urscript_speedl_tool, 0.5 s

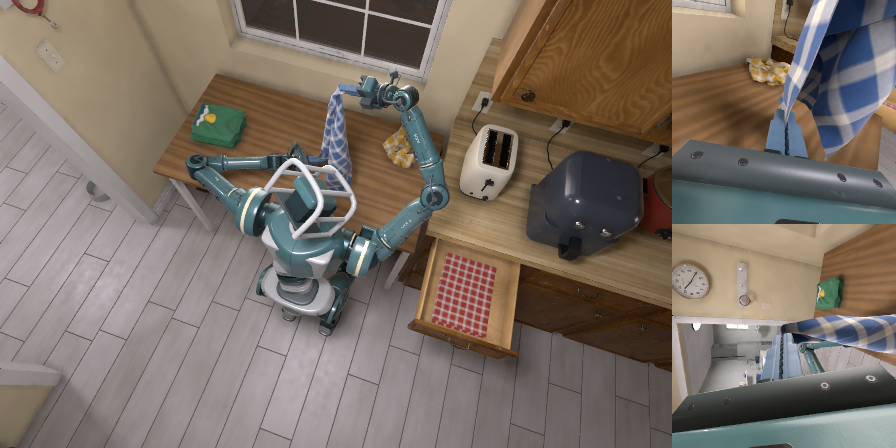R 44 846 860, -82 31 47, 44 88 19, 2. L -37 1311 917, 93 28 26, 27 1 -96, 2. Base. Camera 2278, 2 91 42, 100 -2 0

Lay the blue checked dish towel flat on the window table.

speedl(in_tool([-0.001, 0.011, -0.014, -0.02, -0.04, -0.12]), a=5) # right
rq_move(253) # right
speedl(in_tool([0.009, -0.013, -0.029, -0.04, -0.07, 0.05]), a=5) # left
rq_move(254) # left
set_base([0.000, 0.000, 0.000])
